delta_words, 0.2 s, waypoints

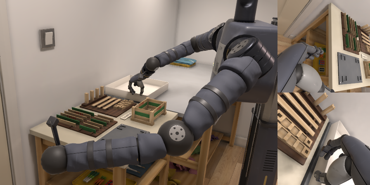R 14 541 1502, 13 97 23, -87 0 49, 33, tips 15 23 124, 23 70 125, 6 71 125, -10 40 66, -21 39 59. L -163 497 812, 59 26 77, 77 -49 -42, 96, tips 15 12 123, 21 -106 124, 4 -106 125, -13 -107 122, -28 -104 102. Camera 609, 1 34 94, 100 -4 0

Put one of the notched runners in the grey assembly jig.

R down 10 open 1t500500500i500500500m500500500r500500500l500500500 L right 0 tipaway 0
